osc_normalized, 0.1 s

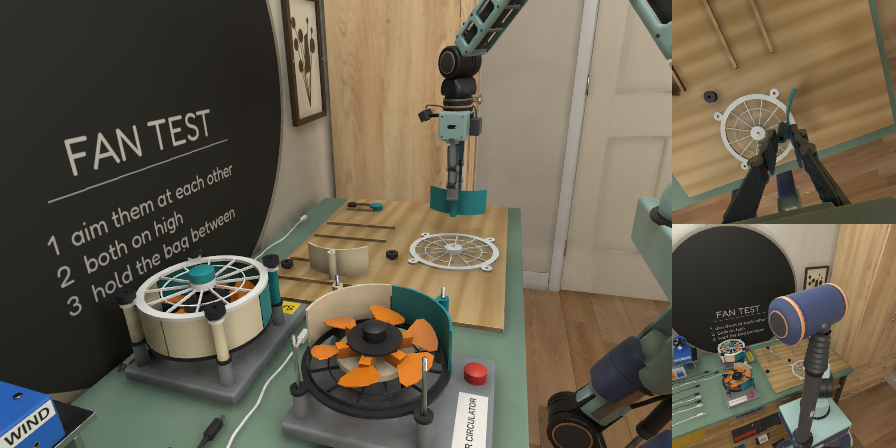R 423 -266 134, 1 -1 -100, -12 -99 0, 23. Base. Camera 321 748 442, 35 -87 -36, -94 -35 -6

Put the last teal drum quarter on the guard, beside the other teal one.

[-0.009, 0.147, 0.042, -0.001, 0.000, 0.058, 1.00, 0.000, 0.000, 0.000]
